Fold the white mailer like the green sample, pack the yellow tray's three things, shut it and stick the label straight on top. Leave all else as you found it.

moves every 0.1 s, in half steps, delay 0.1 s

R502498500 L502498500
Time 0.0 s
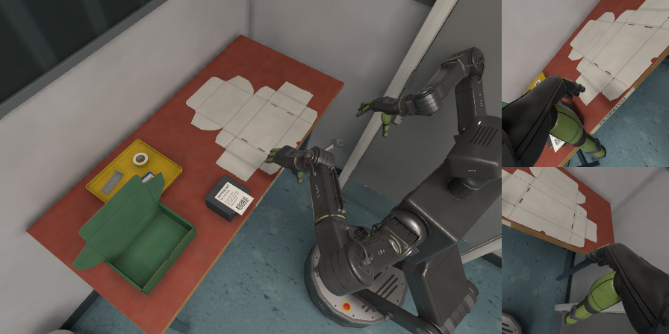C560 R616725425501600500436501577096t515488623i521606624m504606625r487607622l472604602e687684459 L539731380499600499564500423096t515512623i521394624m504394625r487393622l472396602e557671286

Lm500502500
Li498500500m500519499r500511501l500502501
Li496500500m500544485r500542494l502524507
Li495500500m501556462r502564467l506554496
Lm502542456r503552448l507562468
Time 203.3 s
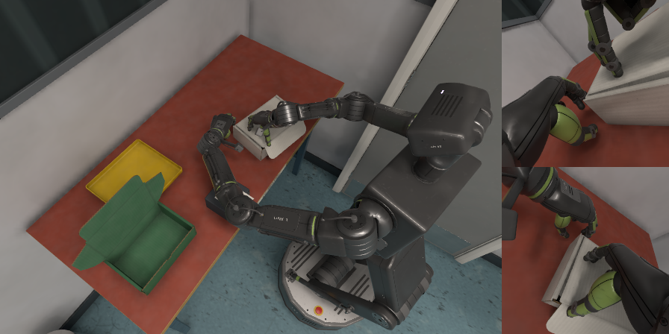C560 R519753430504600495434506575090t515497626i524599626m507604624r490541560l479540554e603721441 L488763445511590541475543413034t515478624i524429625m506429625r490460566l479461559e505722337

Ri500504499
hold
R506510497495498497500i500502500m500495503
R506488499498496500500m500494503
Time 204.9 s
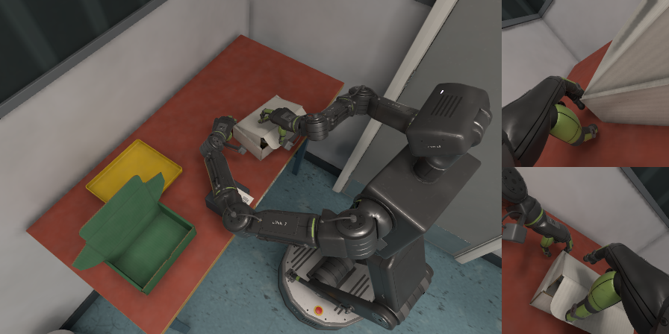C560 R528736423478595522433469568094t515492624i523598627m506602626r490540566l478539559e607719447 L489764442510590541479543412034t515478624i524429625m506429625r490460566l479461559e503723332

hold
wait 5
R500502500498500500500t500505500i501494499m500490500
R498508500498500498500
R496512501497500496500t500505500m500496500
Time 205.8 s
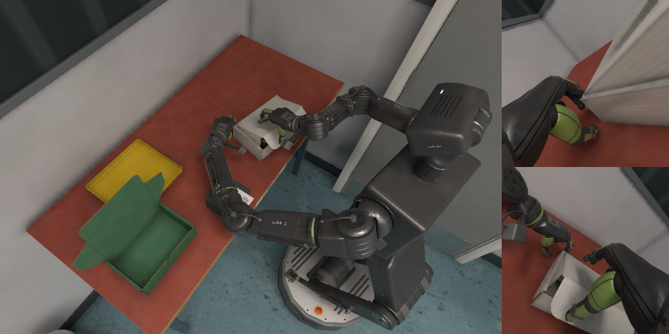C560 R527736423479595521433470568087t515495625i524595627m506597626r490540566l478539559e607719446 L489764442510590541479543412034t515478624i524429625m506429625r490460566l479461559e503722332

R496512501495500497500t500504500m500497500
R496512501495500497500i500501500
R496512501t500512501i499496500m500492499r500501498l500500499
R496514503498500498500t500505501i500498500m500498500r500501500l501500500
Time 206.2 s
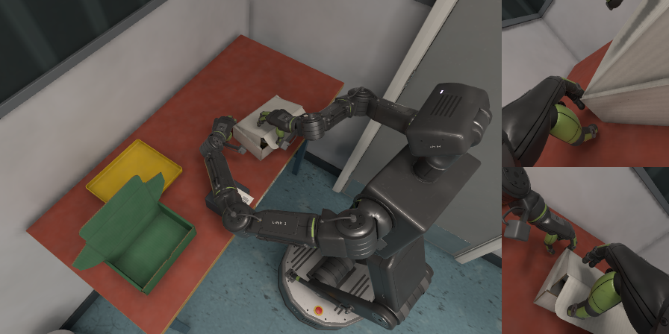C560 R526740423482596519432474569078t515500624i524593626m506592626r490540566l478539559e607720446 L489764442510590541479543412034t515478624i524429625m506429625r490460566l479461559e503722332

R497516507t501514500i499493500m500494499r500500498l501500498
R497514508t500496499i500502500m500503500r500500501l500500501
R495514509l500500501
R493512509t500491499
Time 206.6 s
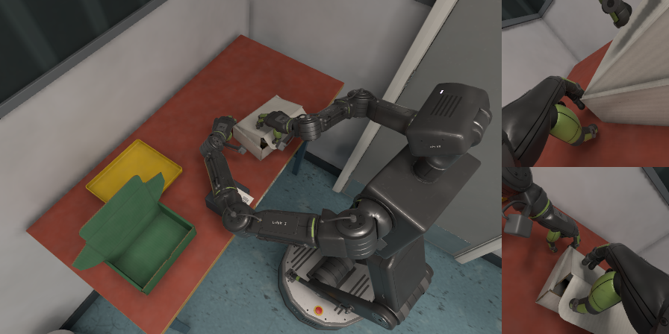C560 R524743424482597518432475569067t515507625i523589626m506589625r490540565l479539559e608722445 L489764442510590541479543412034t515478624i524429625m506429625r490460566l479461559e503722332

R494508511t500494499m500502500
R494502511t500496500
R494496511
R493492509
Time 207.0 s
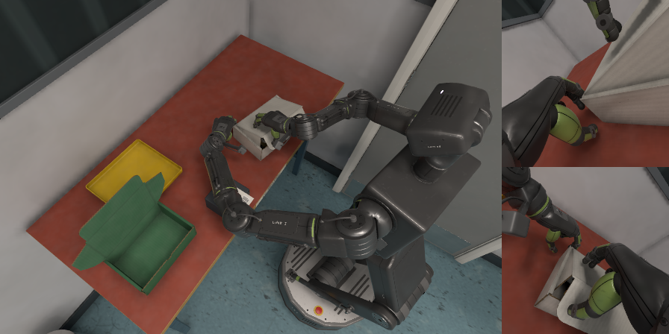C560 R522745427483597518432475569079t515498624i524592626m506592625r490541566l479539560e608722445 L489764442510590541479543412034t515478624i524429625m506429625r490460566l479461559e503722332

R493488509t500502500
R493486509t500504500
R493486509t500505500
Rt500505501
